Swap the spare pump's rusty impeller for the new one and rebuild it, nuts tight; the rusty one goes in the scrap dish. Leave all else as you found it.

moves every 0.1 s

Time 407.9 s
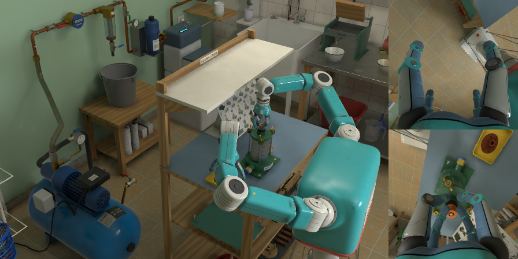C533 R579805721500600500438500578022t500483623i518500623m500518623r482500623e648757744 L532793616500600501546500589126t500573623i573500623m500427623r427500623e530758546

R507504483500450499500
R505509489500466499500
R503512494500483500500
R502508498499494500500
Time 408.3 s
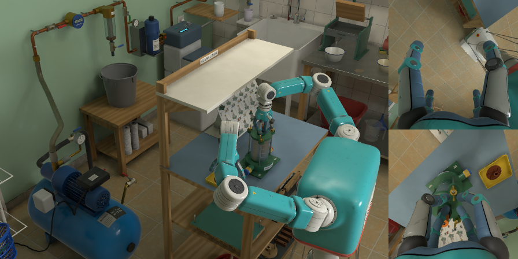C533 R580810717500600500410500545022t500483623i518500623m500518623r482500623e648760745 L532793616500600501546500589126t500573623i573500623m500427623r427500623e530757545

hold
R501499500500500500500
hold
R500499499
R500503499500499500500
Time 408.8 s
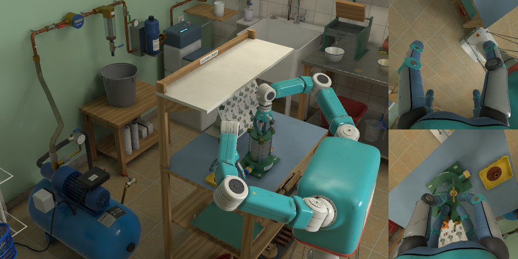C533 R580810717500600500410501544022t500483623i518500623m500518623r482500623e648760745 L532793616500600501546500589126t500573623i573500623m500427623r427500623e530757545

R500509498501497501500
R500515498
R500519499
R501517500
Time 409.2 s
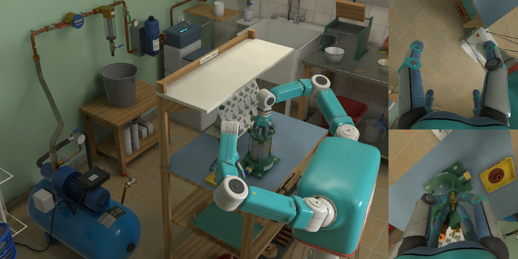C533 R580818717500600500409500542022t500483623i518500623m500518623r482500623e648763746 L532793616500600501546500589126t500573623i573500623m500427623r427500623e530757545

R501513500
R501506499
R500501499500499500500
hold
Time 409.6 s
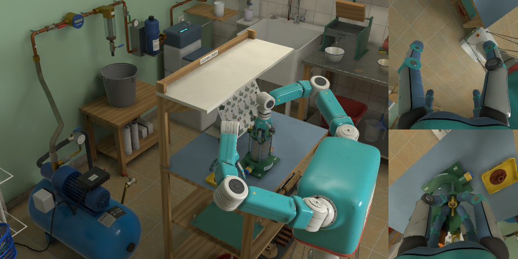C533 R580821717500600500409500541022t500483623i518500623m500518623r482500623e647764746 L532793616500600501546500589126t500573623i573500623m500427623r427500623e530757545

hold
R501498500500519500500t500505500i496500500m500496500r505500500e500495498
R501498500500538500500i495500500
R501498499500545500500t500505500i495500500m500495500r506500500
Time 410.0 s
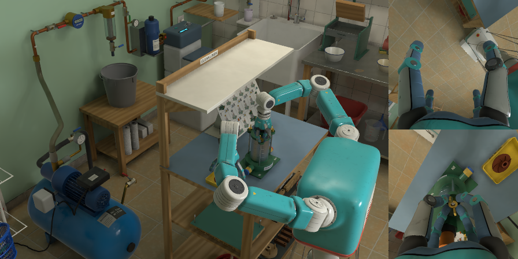C533 R580821717500600501429500570017t500485624i515500623m500516623r485500624e647763746 L532793616500600501546500589126t500573623i573500623m500427623r427500623e530758546

R501498499500544501500t500500499i494500500m500495500r506500500
R500499499500545501500i494500500m500494500r506500500
R500499499499544500500i499500499m500493499r501500499e500494498
R500499499499535500500m500492499
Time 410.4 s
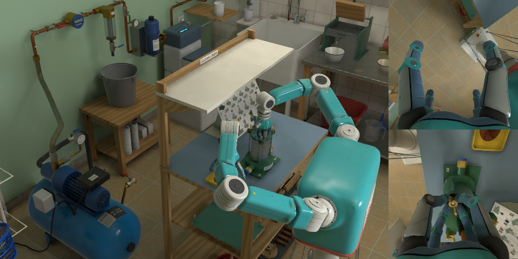C533 R580820717500600500485500599018t500484623i513500624m500515625r486500624e648761745 L532793616500600501546500589126t500573623i573500623m500427623r427500623e530757546

R500499499500526500500m500491498
R500499499500522500500m500491498
R501499499500521500500m500490498
R501499499500520500500t500503499i496500499m500491496r505500498
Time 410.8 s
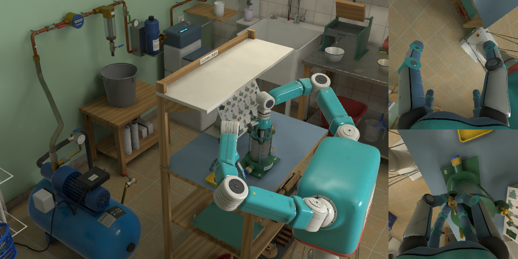C533 R580820717500600501518499598016t500483624i513500623m500512626r486500624e647760745 L532793616500600500546500589126t500573623i573500623m500427623r427500623e530757546

R501500498500521500500t500508496i490500495m500485491r512500494
R500500498499521500500t500512494i484500491m500480487r518500490
R500499498499521500500t500513494i484500491m500479487r518500490
R500499498500520501500
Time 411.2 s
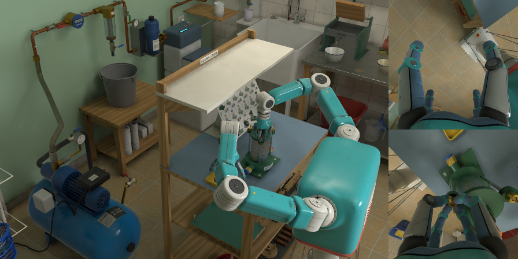C533 R580821717501600500547499588012t500486623i512500622m500511625r488500623e647760745 L532793616500600500546500589126t500573623i573500623m500427623r427500623e530757546

R500499498500521501500e500495498
R500498498500521500500
R500498498499521500500
R500499498499521501500
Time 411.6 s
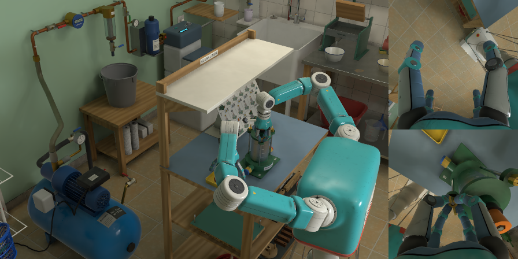C533 R581821717501600500572500569012t500486623i512500622m500512625r488500623e648758744 L532793616500600500546500589126t500573623i573500623m500427623r427500623e530757546

R500498498500520501500
R500498498500520500500
R499499498500521500500
R499499498500521500500
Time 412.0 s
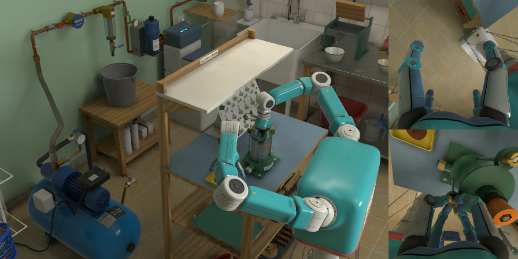C533 R581821717501600500590499544012t500486623i512500623m500511624r488500623e648758744 L532793616500600500546500589126t500573623i573500623m500427623r427500623e530757545

R499498499500521501500
R499498499499521501500
R499498499499521501500
R499498499500521500500e499496498
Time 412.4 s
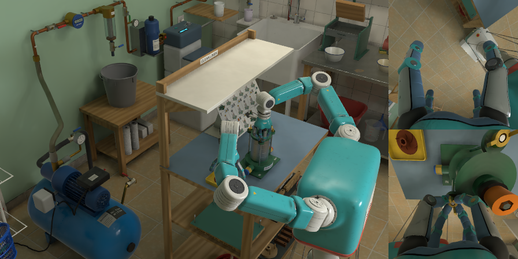C533 R581821717501600500599499514012t500486623i512500623m500511624r488500623e648758744 L532793616500600500546500589126t500573623i573500623m500427623r427500623e530757545

R499498499500521500500
R499498499500521501500
R499498499500521501500
R499498499500521500500
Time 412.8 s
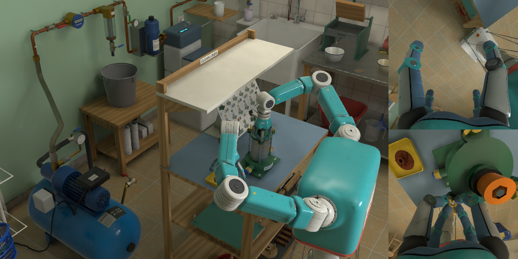C533 R581821717501600500599499484012t500486623i512500623m500511624r488500623e648756743 L532793616500600501546500589126t500573623i573500623m500427623r427500623e530758546

R499498499500521500500
R499498499500521501500
R499498499500520501500e500495498
R499498499500515501500
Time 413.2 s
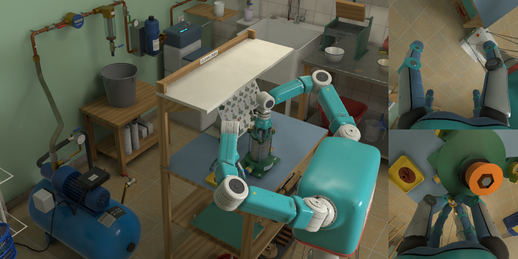C533 R581821717501600500590499457013t500486623i512500623m500512625r488500623e648755743 L532793616500600501546500589126t500573623i573500623m500427623r427500623e530757546

R499499499500511501500
R500499499500497500500
hold
hold
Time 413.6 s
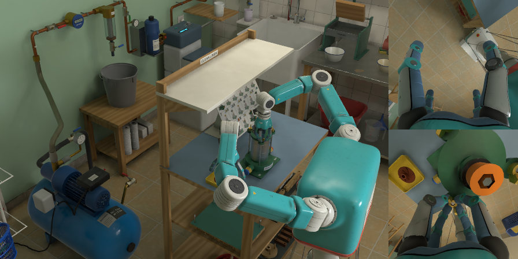C533 R581821717501600500592499460013t500485623i512500623m500512624r488500623e648755743 L532793616500600500546500589126t500573623i573500623m500427623r427500623e530757545

hold
hold
R500498499500494500500t500510494i486500492m500481489r515500491
R500498499500487500500t500505497i493500496m500490494r508500496
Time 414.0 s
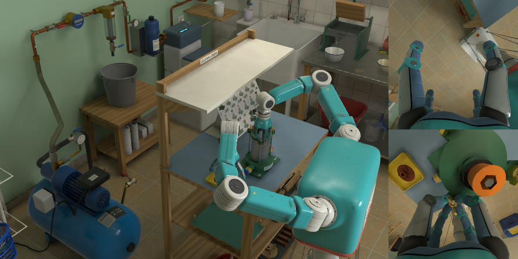C533 R581821717501600500594499466012t500486623i512500623m500511624r488500623e648755743 L532793616500600500546500589126t500573623i573500623m500427623r427500623e530757545

R500499499500484500500t500499499i502500499m500501497r499500499
R500497499500484501500t500496501i506500501m500506499r495500501
R500490499500493500500m500506499r494500500
R501482500500505500500t500497501i505500501m500506500
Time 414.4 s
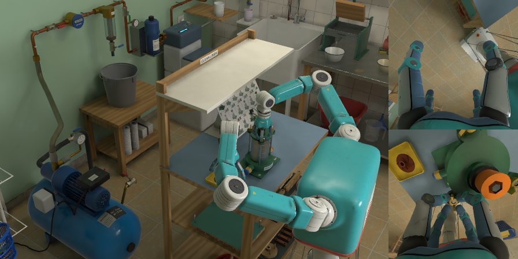C533 R580818717501600500598499480020t500483623i517500623m500516623r483500623e648756743 L532793616500600501546500589126t500573623i573500623m500427623r427500623e530757545

R502473500500512500500t500499500i502500500m500503500r498500500
R502467501500512500500m500501500
R505472504500496500500i499500500
R508481508500476500500m500499500
